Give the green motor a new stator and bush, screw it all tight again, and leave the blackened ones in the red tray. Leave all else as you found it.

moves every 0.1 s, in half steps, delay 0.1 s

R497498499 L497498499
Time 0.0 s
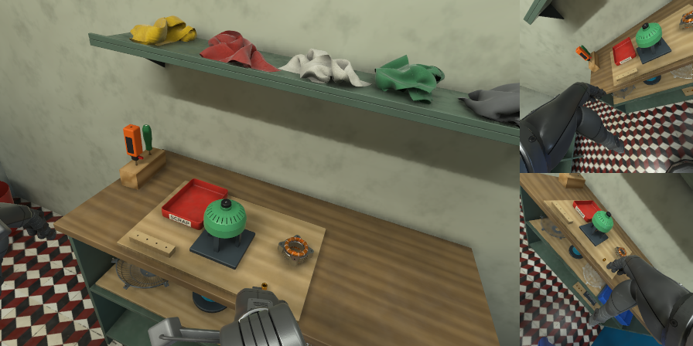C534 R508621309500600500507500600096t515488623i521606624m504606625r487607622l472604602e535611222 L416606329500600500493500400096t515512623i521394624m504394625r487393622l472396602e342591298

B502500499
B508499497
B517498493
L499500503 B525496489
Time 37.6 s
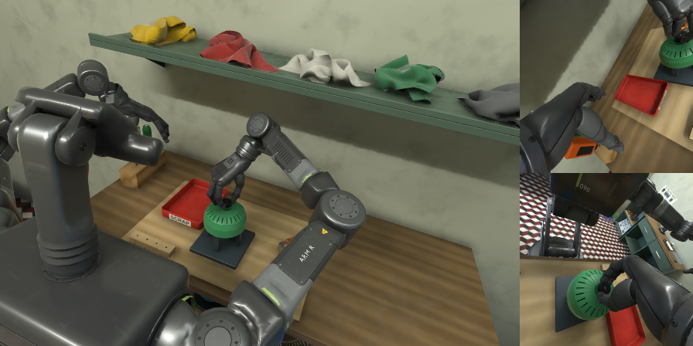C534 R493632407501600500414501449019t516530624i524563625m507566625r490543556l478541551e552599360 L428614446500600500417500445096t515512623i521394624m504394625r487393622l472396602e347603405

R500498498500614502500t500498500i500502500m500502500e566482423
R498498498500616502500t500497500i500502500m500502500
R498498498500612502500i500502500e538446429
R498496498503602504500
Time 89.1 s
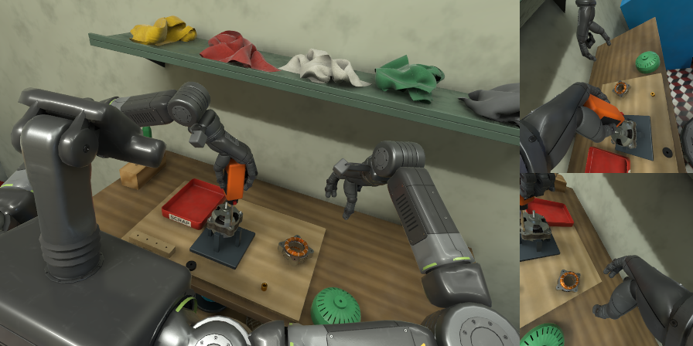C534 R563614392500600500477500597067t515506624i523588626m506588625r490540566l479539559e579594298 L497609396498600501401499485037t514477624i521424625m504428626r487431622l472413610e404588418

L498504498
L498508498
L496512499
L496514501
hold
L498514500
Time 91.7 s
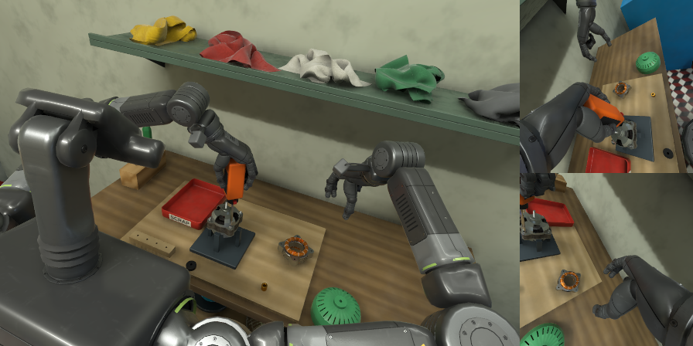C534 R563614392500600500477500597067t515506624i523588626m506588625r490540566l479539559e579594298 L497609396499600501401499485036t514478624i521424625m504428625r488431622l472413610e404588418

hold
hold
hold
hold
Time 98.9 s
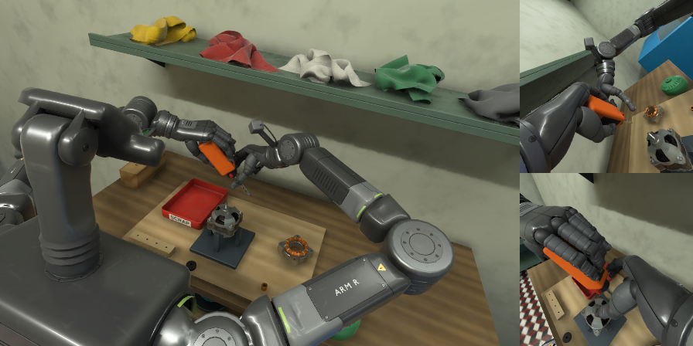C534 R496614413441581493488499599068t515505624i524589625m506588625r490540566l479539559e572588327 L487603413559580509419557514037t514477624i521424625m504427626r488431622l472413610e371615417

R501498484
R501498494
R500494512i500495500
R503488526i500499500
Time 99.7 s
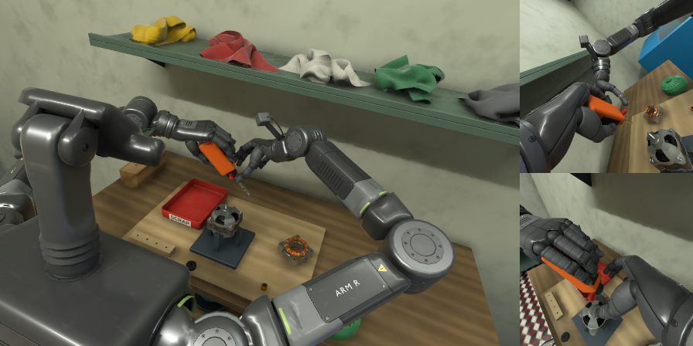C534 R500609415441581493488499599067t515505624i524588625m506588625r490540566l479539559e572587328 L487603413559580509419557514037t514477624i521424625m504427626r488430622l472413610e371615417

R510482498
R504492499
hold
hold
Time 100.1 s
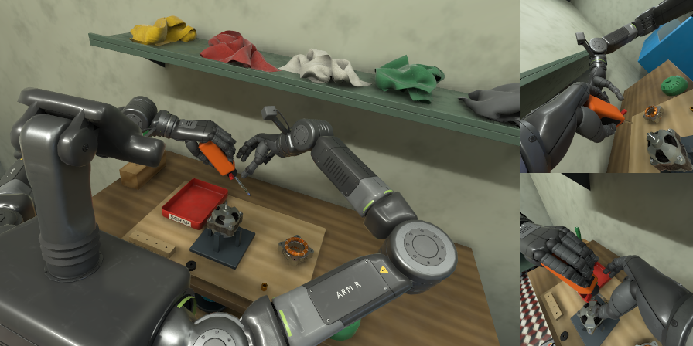C534 R502606415441581493488499599067t515505624i524588625m506588625r490540566l479539559e572587328 L487603413559580509419557514037t514477624i521424625m504427626r488430622l472413610e371615417

hold
R510486498500500498500 L478498513500496502500
R526478497501498494500 L457502531499490506500
R540490488503496483500e503488483 L433506551498482511500
R552510477504496469500 L419508564497474515500
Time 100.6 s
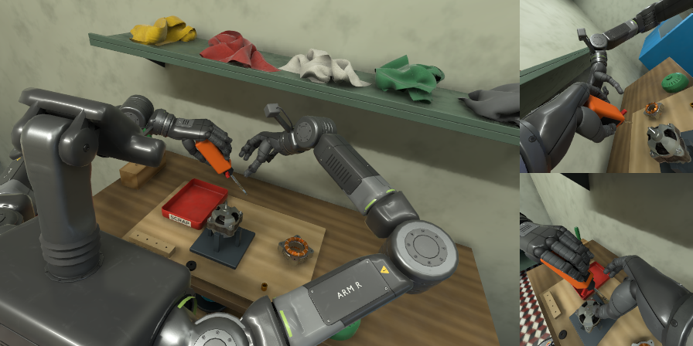C534 R505604415443582493487500599067t515505624i524588625m506588625r490540566l479539559e572586327 L483603416557582511418556511037t514477624i521424625m504427626r488430622l472413610e367615416

R569522467507494456500 L413510571495466517500e435482471
R581526465509490447500 L411512573494464520500e443478471
R585526464509490445500 L411514573490462520500e452480473
R579526465508492449500 L409516576488460521500t504461484r500505499
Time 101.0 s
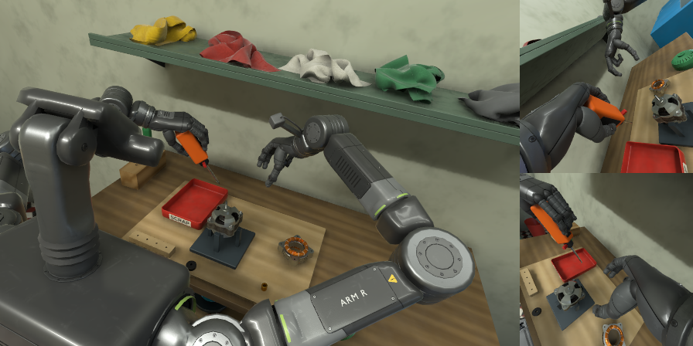C534 R519609410469595495482499598067t515505624i524588625m506588625r490540566l479539559e573584320 L465607431544588519412546491037t514477624i521424625m504427626r488430622l472413610e355612410

R564520473508494460500 L410516578488460521500
R547516478507496472500 L410516578488460521500
R524506487503496485500 L410516578488460519500
R507500494 L410514578485460517500r501503499
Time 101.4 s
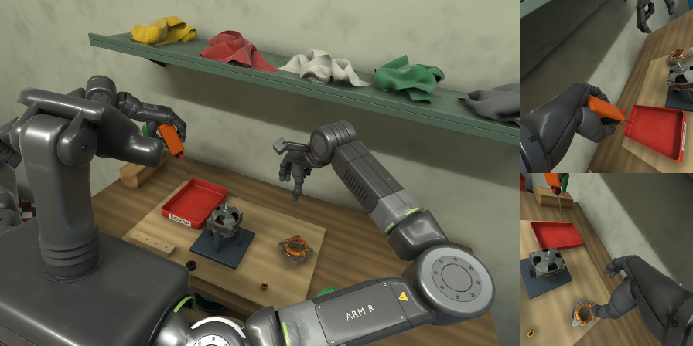C534 R534614404498600500478499597067t515505624i524588625m506588625r490540566l479539559e576585313 L445611447525595520413531461037t514477624i521424625m504427626r487431622l472413610e348609406

L410512578485460515500
L410510578484462513500e495486495
L410508578484462513500m500516495r500505499
L409506576484464511500
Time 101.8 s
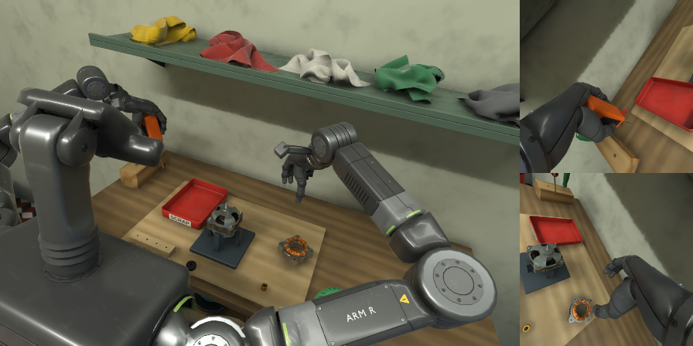C534 R535614404500600500477500597067t515505624i524588625m506588625r490540566l479539559e576585312 L426615464509599513425515435037t514477624i521424625m504427626r488430622l472413610e346607404

L420508568484468510500
L432508559485472507500
L455512540489478506500r501503499
R501498496 L474514522495484503500
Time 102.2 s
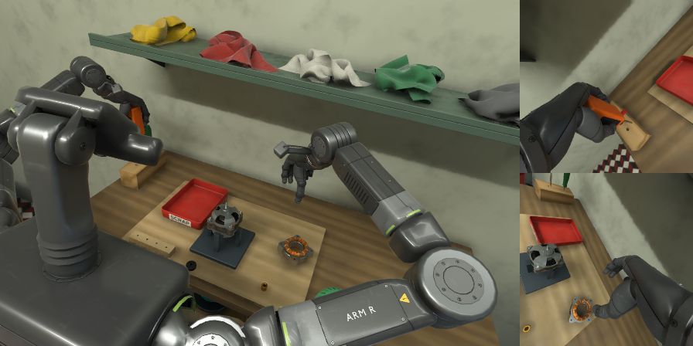C534 R535614404500600500477500597067t515505624i524588625m506588625r490540566l479539559e576585312 L408618479501600502442502418037t514477624i521424625m504427626r487431622l472413610e348605406

L491508506498492502500
Lr500505499
L502494498
hold
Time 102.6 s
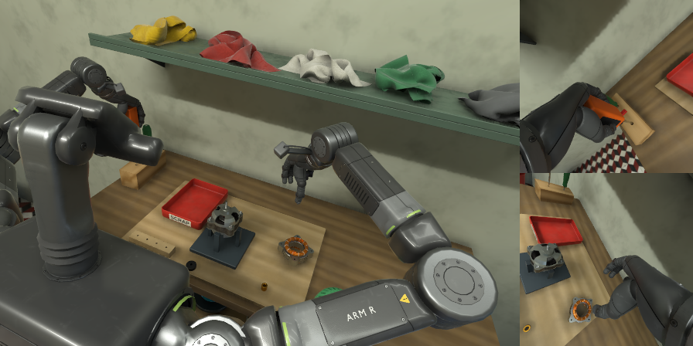C534 R535614404500600500477500597067t515505624i524588625m506588625r490540566l479539559e576585312 L404620482499600498448498414037t514477624i521424625m504427626r487431622l472413610e349606407

Lr501503499
hold
hold
L504494497m501516494r500505499
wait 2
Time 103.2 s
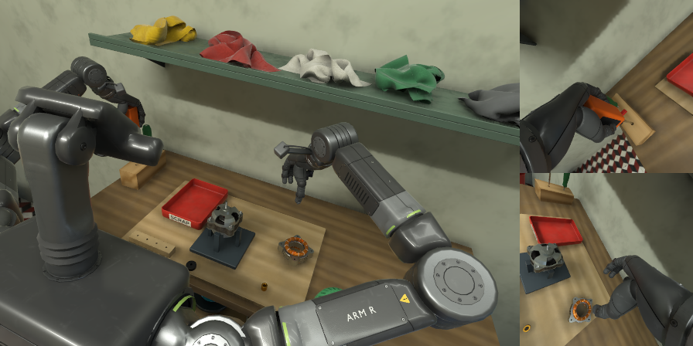C534 R535614404500600500477500597067t515505624i524588625m506588625r490540566l479539559e576585312 L405620482499600499448498414037t514477624i521424625m504427626r488430622l472413610e349606407

Lr500503499
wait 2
L499500494505498503500r501505499
L500506492507498507500
L500514492
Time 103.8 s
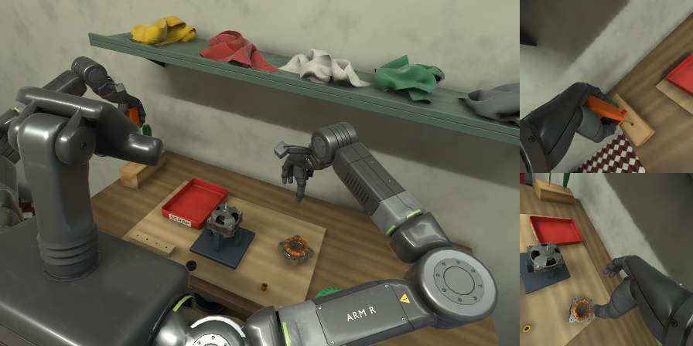C534 R535614404500600500477500597067t515505624i524588625m506588625r490540566l479539559e576585312 L405620482498600500449499414037t514477624i521424625m504427626r487430622l472413610e349606407

L501522496
L500536498r500503499
L500546498
L500550498e485516489
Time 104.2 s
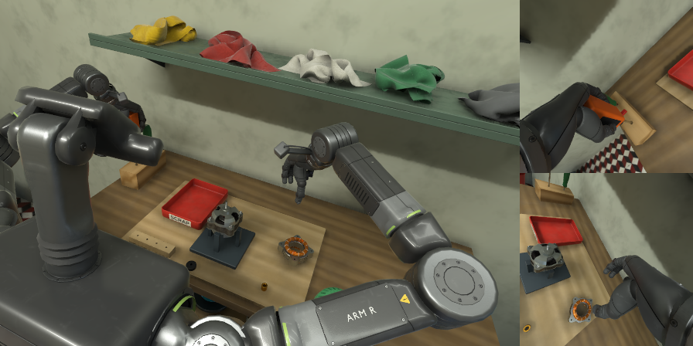C534 R535614404500600500477500597067t515505624i524588625m506588625r490540566l479539559e576585312 L405626481496600502449499414037t514477624i521424625m504427626r487431622l472413610e347608405

L501546496r501505499e488512490
L501536496e490510492
L502524498
L502510498
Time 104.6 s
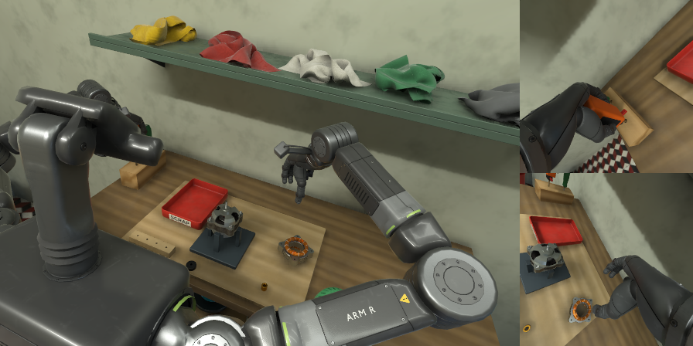C534 R535614404500600500477500597067t515505624i524588625m506588625r490540566l479539559e576585312 L405637481496600502449500414037t514477624i521424625m504427626r488431622l472413610e344611403

hold
hold
L500496498t503469490i499514497m500512496r500503499
Lt501489498i500505499m500504499r500501500
Lt500501500i500499500m500499500r500499500
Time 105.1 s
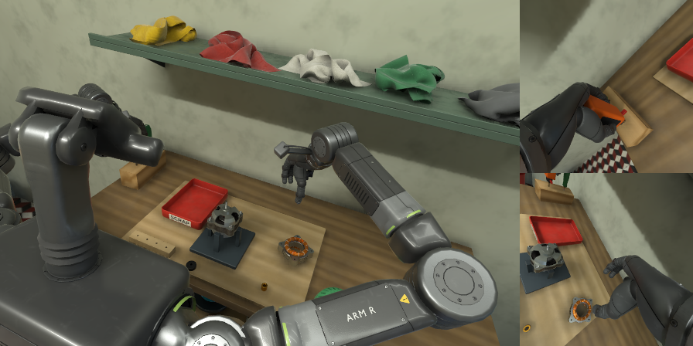C534 R535614404500600500477500597067t515505624i524588625m506588625r490540566l479539559e576585312 L405639481496600502449499414037t514478624i521424625m504427626r488431622l472413610e344611403

Lt500501500i500499500m500499500r500498500l500499500
Lt500501500i500498500m500498500r500498500l500498499
Lt500501500i500498500m500498500r500497500l500497499
Lt500506499i500495500m500495499r500493500l500494498
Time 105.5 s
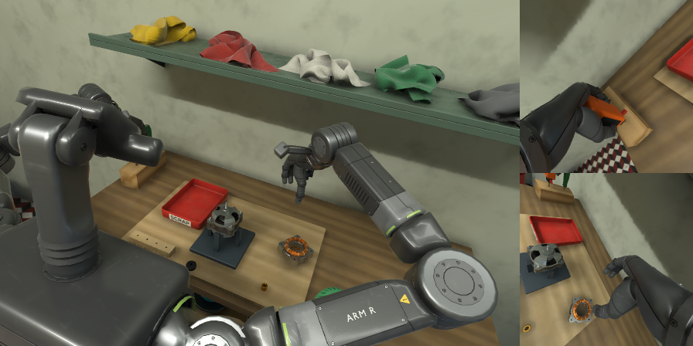C534 R535614404500600500477500597067t515505624i524588625m506588625r490540566l479539559e576585312 L405638481496600502449499414042t514480624i521422625m504425626r488429622l472412610e344611403

Lt500512499i500490500m500491499r500487500l500489496
Lt500514500i500487500m500488499r500485500l500489495
Li500492500m500491500l500492496
Li500498500l500496498
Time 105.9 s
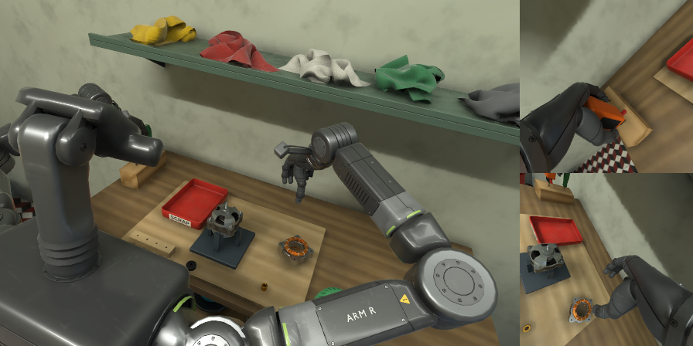C534 R535614404500600500477500597067t515505624i524588625m506588625r490540566l479539559e576585312 L405638481496600502449499414063t514491624i521411625m504416625r487416622l472402606e344611403

Lt501501500i500502500l499500500
R496500499500502500500t500498500i500502500m500502500 L502494498i500503500l500502501
R474510501500508500500t500492500i500508500m500508500 L502474498l500502501
R447522503500516500500t500487500i500511500m500513500 L500454498l500503501
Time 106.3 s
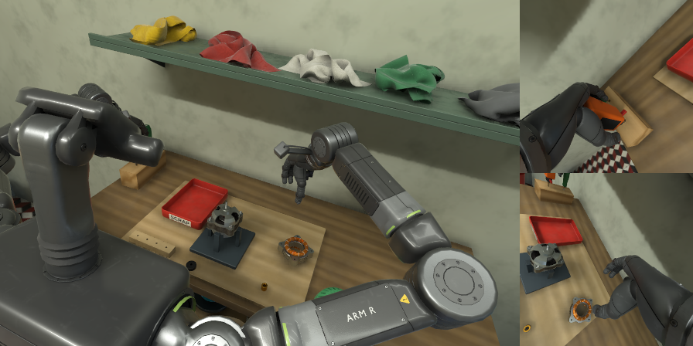C534 R535615404500600500478500598070t515504624i524590625m506589625r490540566l479539559e575585313 L405638481496600502449499414070t515496624i521410625m504411625r487411622l472400604e345611404

R417536505500530500500i500510500e480472541 L501448496l500503502
R395546507500544500500e466456562 L507456494500502500500l500503502
R382550510502552500500 L524470489500508500500l501504502
R382550510502554500500 L545486481500514498500
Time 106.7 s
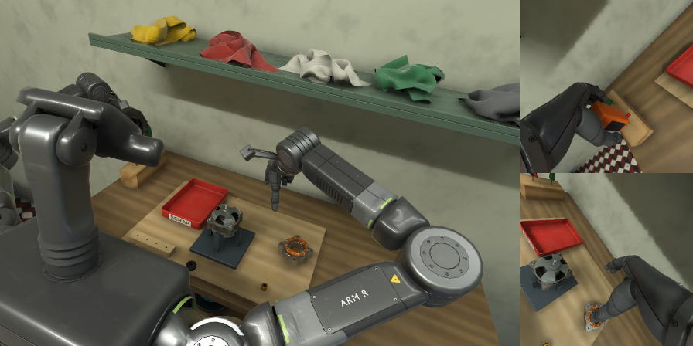C534 R520622405500600500497500600094t515492624i524601625m506601625r490540566l479539559e572580321 L406629481496600502449500414069t515496624i521411625m504411625r487411622l472403606e346609405

R390544510500548500500 L555500468500520498500l500503501
R406540507500540500500e418468597 L550510455500524498500l500503501
R435534503500526502500e438482566 L530518437500530498500
R465530499502514502500 L509522423497534496500
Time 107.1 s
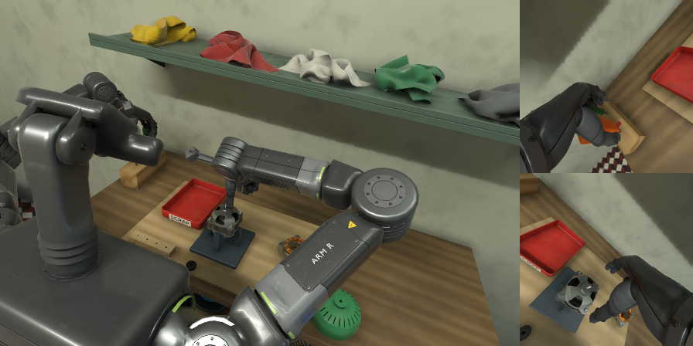C534 R497632408501600500530500595094t515492624i524601625m506601625r490540566l479539559e556571342 L415629475497600502438500422069t515496624i521411625m504411625r487411622l473408608e348609406

R489518498500508502500 L496522413497534496500
L494522413497532496500
R502498498500500500500 L493520428498526498500
L495514448498518498500e474496475
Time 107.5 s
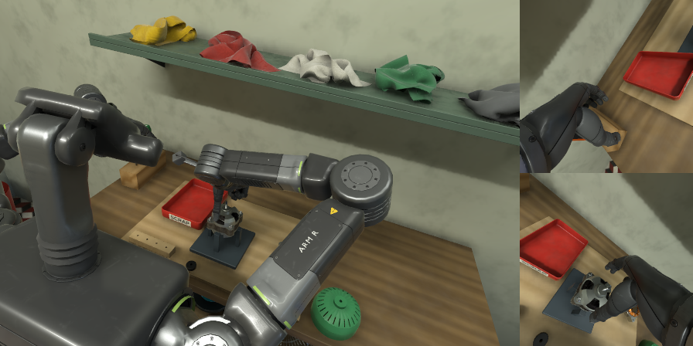C534 R492636408500600500537500593094t515492624i524601625m506601625r490540566l479539559e551571347 L416635457500600501420501441069t515496624i521411625m504411625r487411622l473409608e337612397

L498506472
hold
hold
L500498498
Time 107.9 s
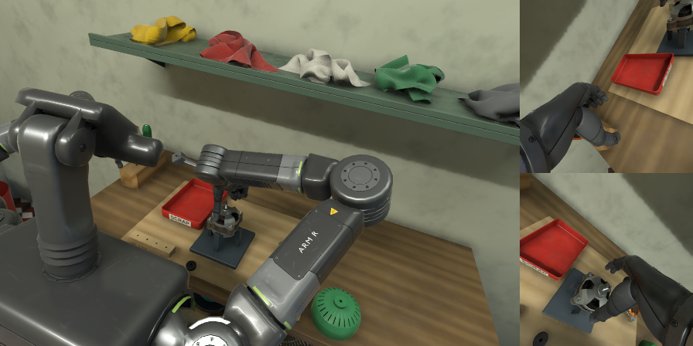C534 R492636408500600500537500593094t515492624i524601625m506601625r490540566l479539559e551571347 L415636452500600500416501445069t515496624i521411625m504411625r487411622l473409608e335612395

hold
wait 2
R504498497
hold
hold
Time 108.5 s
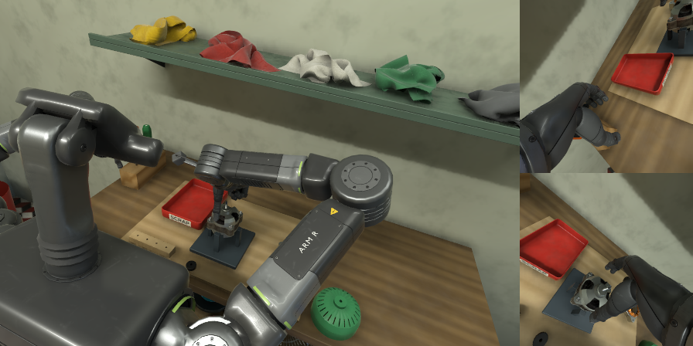C534 R492636408500600500537500593094t515492624i524601625m506601625r490540566l479539559e552571347 L415637452500600500417500445069t515496624i521411625m504411625r487411622l473409608e335612395

hold
R501518496
R501536496
R501544496
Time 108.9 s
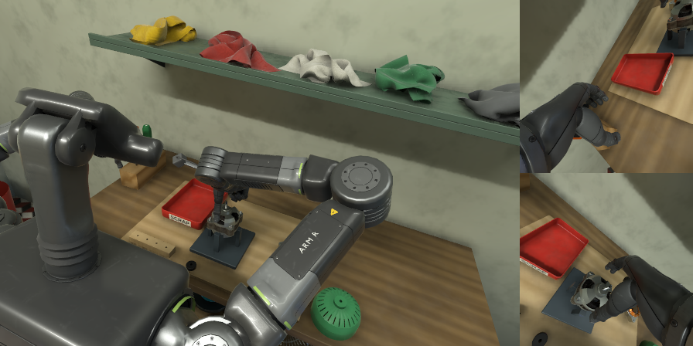C534 R492638408500600500537500593094t515492624i524601625m506601625r490540566l479539559e552572347 L415636452500600500417500445069t515496624i521411625m504411625r487411622l473409608e335612395

R502540498
R499536496
R499530496e496510511
R502518498
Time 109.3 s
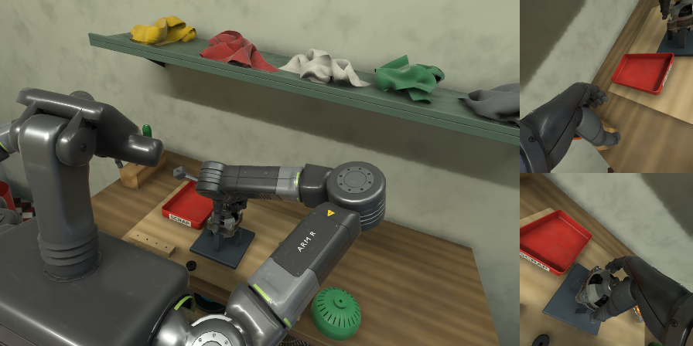C534 R492647408500600500537500593094t515492624i524601625m506601625r490540566l479539559e552576350 L415637452500600500417500445069t515496624i521411625m504411625r487411622l473409608e335612395

hold
hold
Rt500503500i500497500m500497500
Rt500509500i500491500m500492500
Rt500512500i500488500m500488500
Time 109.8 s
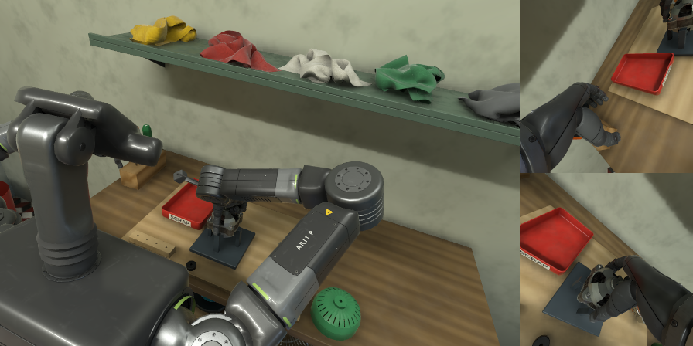C534 R492649408500600500537500593090t515494624i524599626m506599625r490540566l479539559e552577351 L415637452500600500417500445069t515496624i521411625m504411625r487411622l473409608e335611395

Rt500511500i500490500m500489500
Rt500505501i500500501m500499500
Rt501515501i499496501m500496500r500501498l500500498
Rt501526500i499490501m500491499r500500497
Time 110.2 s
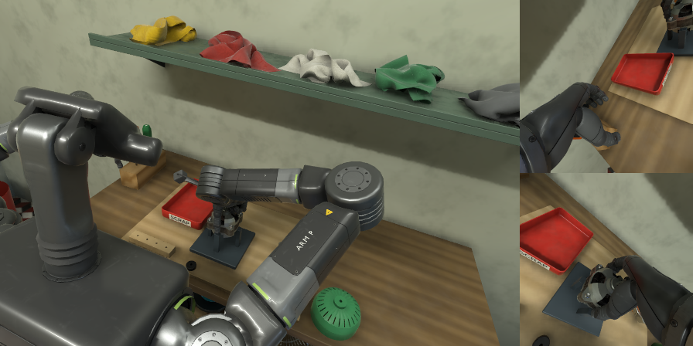C534 R492649408500600500537500593076t515500624i524592626m506592625r490540566l479539559e552577351 L415637452500600500417500445069t515496624i521411625m504411625r487411622l473409608e335611395

Rt501526499i499489500m500489499r500500497l501500497
Rt501526499i499487500m500487499r500500497
Ri499487500r500500497l501501497
Rr500500497
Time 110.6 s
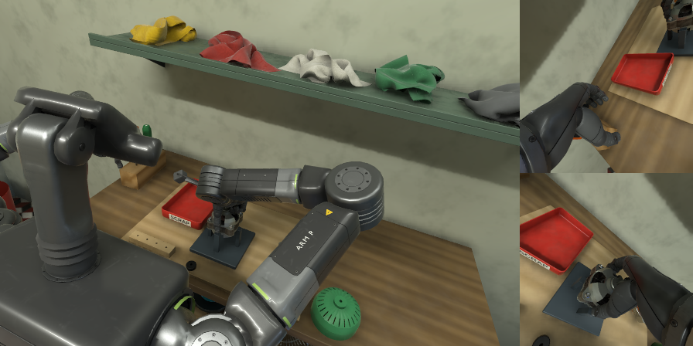C534 R492649408500600500537500593073t515503625i524591626m506591625r490540562l479539556e552577351 L415637452500600500417500445069t515496624i521411625m504411625r487411622l473409608e335611395

Rr500500497l500500498
Rr500501497l500500498
hold
R502492498
